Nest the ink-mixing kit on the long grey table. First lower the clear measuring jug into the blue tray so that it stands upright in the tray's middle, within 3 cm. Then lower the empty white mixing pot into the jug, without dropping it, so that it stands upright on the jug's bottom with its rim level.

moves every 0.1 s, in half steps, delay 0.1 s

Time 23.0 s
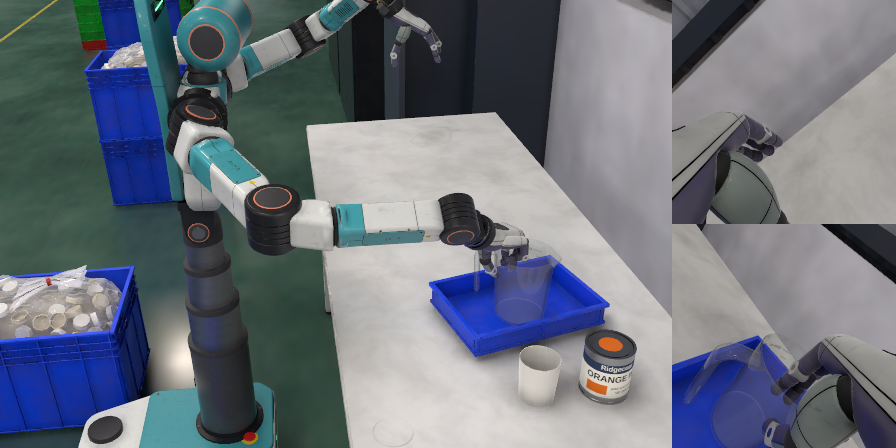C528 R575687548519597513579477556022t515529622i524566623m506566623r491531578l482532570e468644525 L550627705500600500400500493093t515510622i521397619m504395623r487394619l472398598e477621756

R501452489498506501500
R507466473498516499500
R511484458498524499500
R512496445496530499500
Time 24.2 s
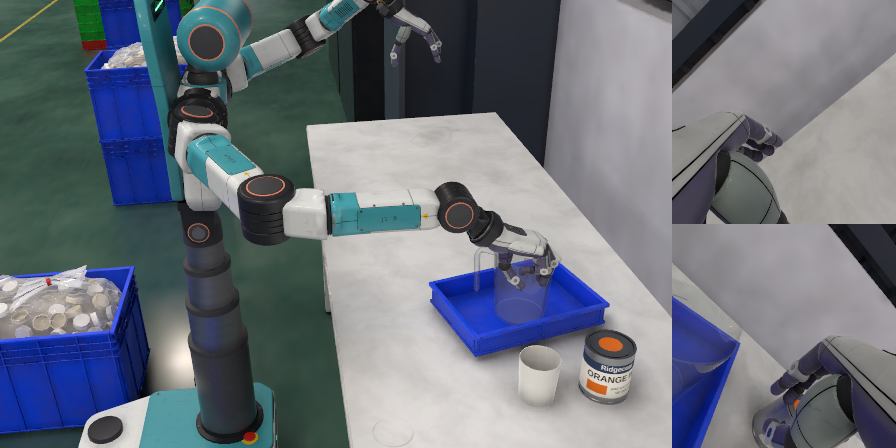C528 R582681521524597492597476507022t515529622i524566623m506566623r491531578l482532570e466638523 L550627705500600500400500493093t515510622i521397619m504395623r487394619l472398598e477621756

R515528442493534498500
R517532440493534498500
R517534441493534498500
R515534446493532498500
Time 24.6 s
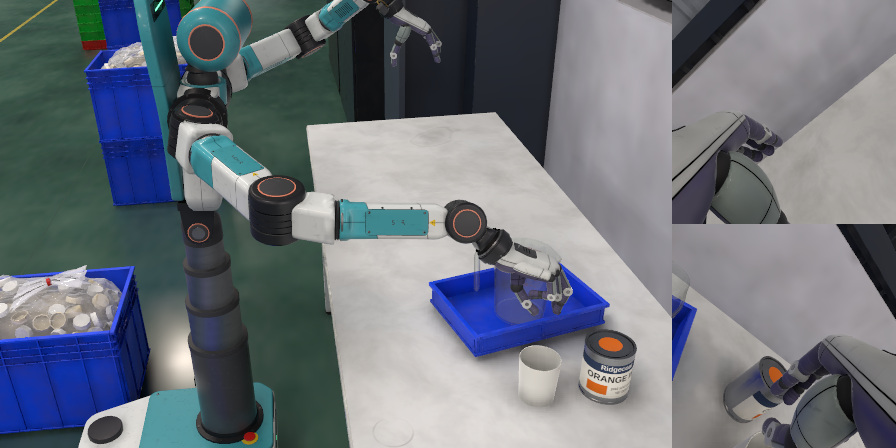C528 R586687508522596482595475482022t515529622i524566623m506566623r491531578l482532570e470640526 L550627705500600500400500493093t515510622i521397619m504395623r487394619l472398598e477621756

R511528456496528499500
R508520469496522499500
R507514480496516499500
R503508489
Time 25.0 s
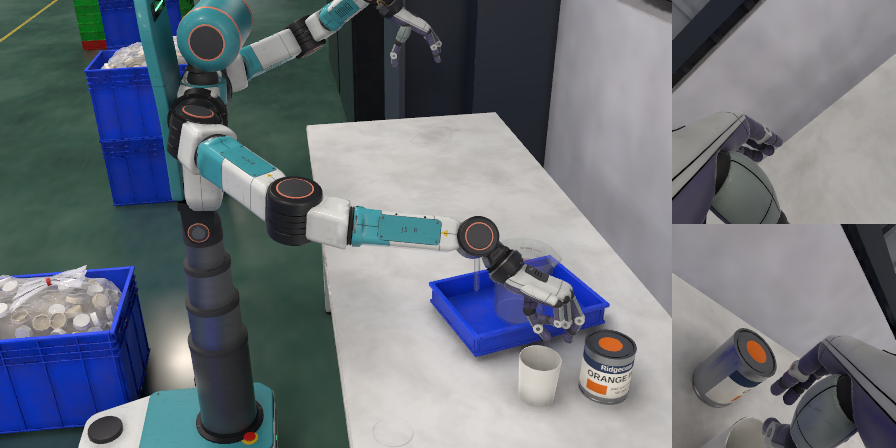C528 R588693498518595475589473464022t515529622i524566623m506566623r491531578l482532570e477644531 L550627705500600500400500493093t515510622i521397619m504395623r487394619l472398598e477621756

hold
hold
hold
R500516500500502500500
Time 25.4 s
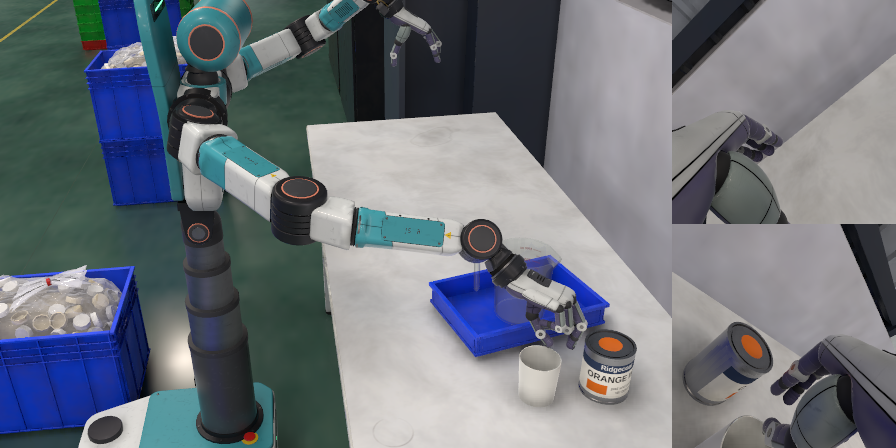C528 R589694497518595473588472461022t515529622i524566623m506566623r491531578l482532570e478644533 L550627705500600500400500493093t515510622i521397619m504395623r487394619l472398598e477621756

R501532502
R501538502
R498536501
R498530501
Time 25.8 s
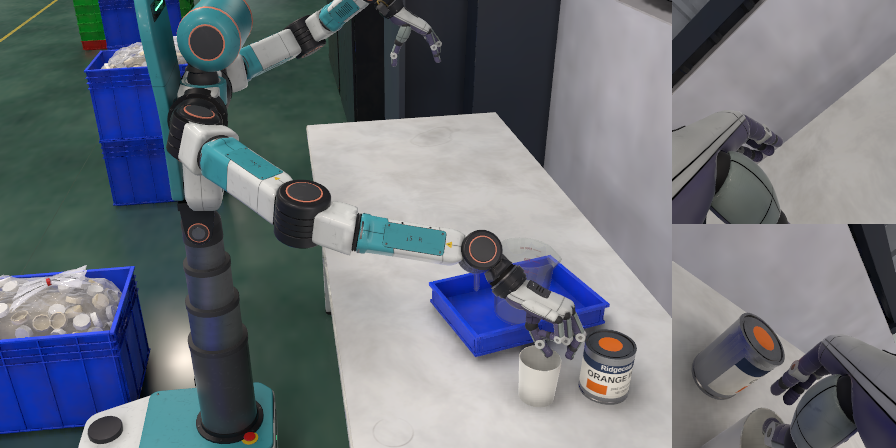C528 R589701497517595473587473460022t515529622i524566623m506566623r491531578l482532570e479647534 L550627705500600500400500493093t515510622i521397619m504395623r487394619l472398598e477621756

R501522502
R500518500
R498514501
R498506501
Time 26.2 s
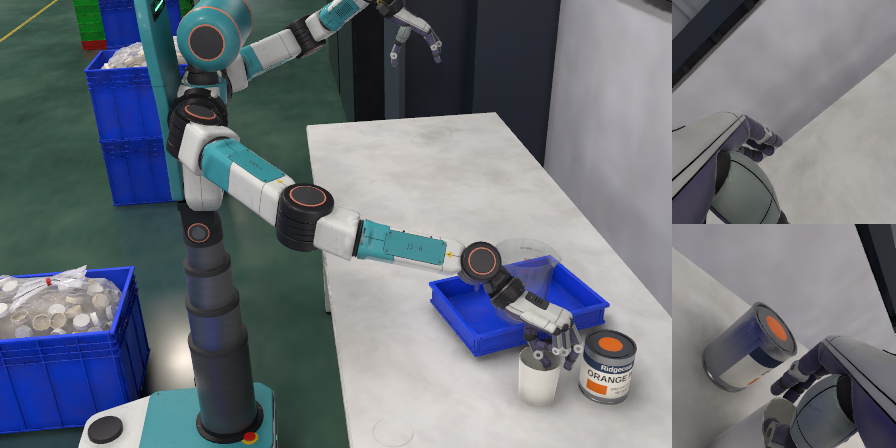C528 R589706497517595473588473460022t515529622i524566623m506566623r491531578l482532570e480649536 L550627705500600500400500493093t515510622i521397619m504395623r487394619l472398598e477621756

hold
R500500500
Rt500503500i500493499m500497500
Rt500504500i500492498m500495500
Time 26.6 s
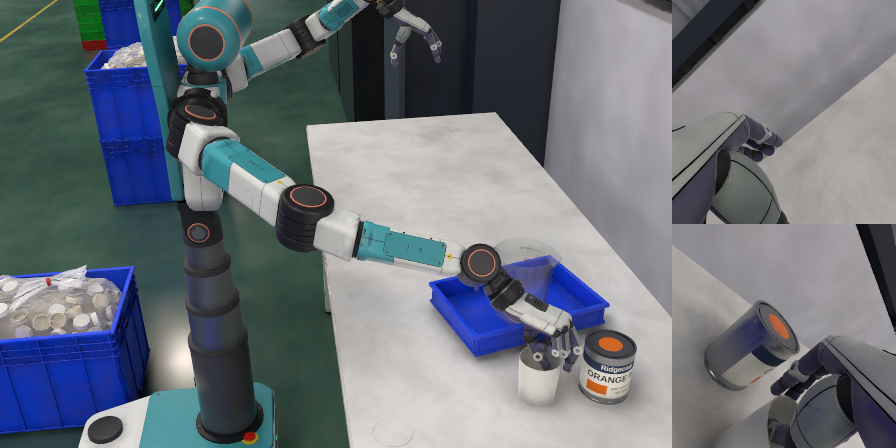C528 R589706497517595473588473460022t515529622i524566623m506566623r491531578l482532570e480650536 L550627705500600500400500493093t515510622i521397619m504395623r487394619l472398598e477621756

Rt500504500i500493499m500495500
Rt500504500m500495500
Rt500504500i499500500m500495500
Rt500504500i500499500m500495500
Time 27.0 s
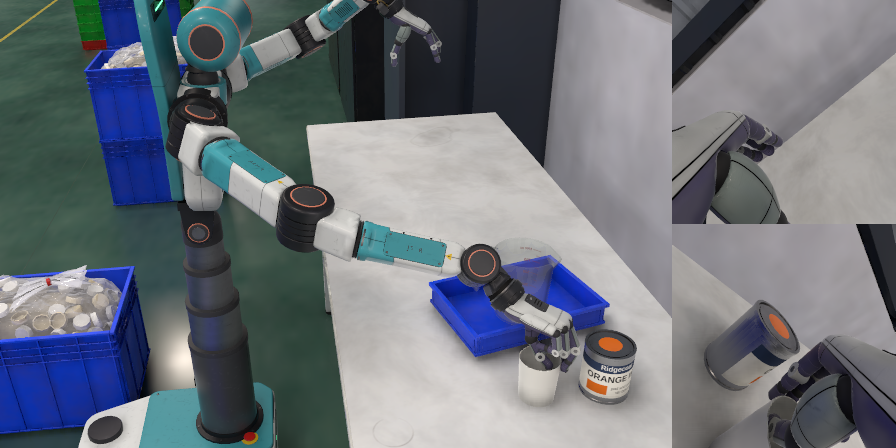C528 R589706497517595473588473460010t515534622i524559622m506560623r491531578l482532570e481650536 L550627705500600500400500493093t515510622i521397619m504395623r487394619l472398598e477621756

Rt500504500i500496499m500495500
Rt500504500m500495500
Rt500499500i500495499m500499500
Rt500502499i499499500m500498499
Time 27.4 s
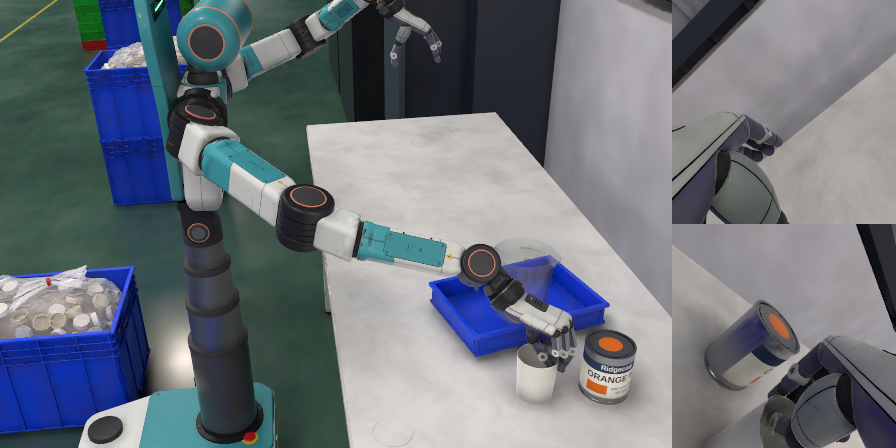C528 R589706497517595473588473460002t515538622i524555621m506555623r491531578l482532570e481650536 L550627705500600500400500493093t515510622i521397619m504395623r487394619l472398598e477621756

Rt501508497i499497499m500496498r500499497l501499498
Rt501510496i499497499m500495497r500499496l502499496
R498492501i499496499m500495498
R500484500t501510496i499495498m499494497r500499496l502499496e497486495
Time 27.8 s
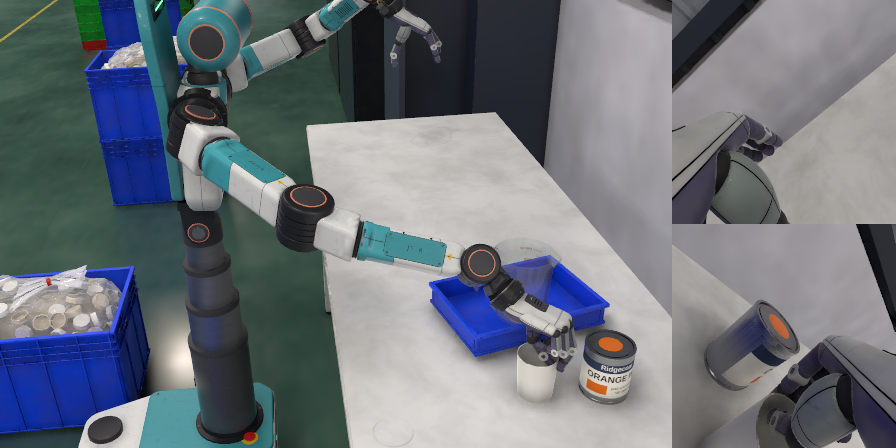C528 R589706497517595473588473460000t515539621i523554621m507554622r492530576l483531568e481650536 L550627705500600500400500493093t515510622i521397619m504395623r487394619l472398598e477621756

R500470500t501512496i499494498m499493497r500499496l501499496
R500454500t501513495m499493497r500499496l501499496
R498446499t501514494r500499496l501499496
R498448501t501515494i498493498m500493497r500499496l501500496
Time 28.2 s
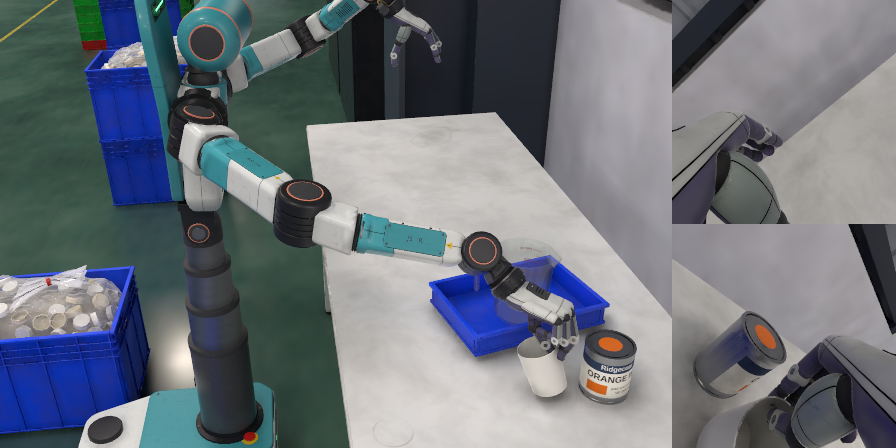C528 R589699497517595473587472460000t516540621i524553621m506552622r492529572l483530563e480646534 L550627705500600500400500493093t515510622i521397619m504395623r487394619l472398598e477621756

R500462500r500499496
R500484500t501516493i498492497r500499496
R500496500t501517493m499492497r500499496l500500498
Rm498492496r500500496
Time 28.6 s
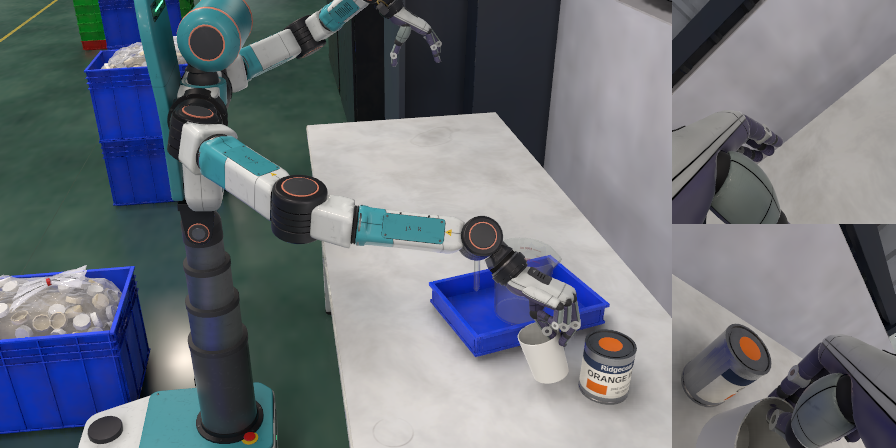C528 R589693497517595473587473460000t516540621i523552620m507552622r492528568l484530559e478644532 L550627705500600500400500493093t515510622i521397619m504395623r487394619l472398598e477621756

Rt501518492l500501499
Rr500500497
R499494502m500492496r500500497l500501500
R500478515t502519491i498492497
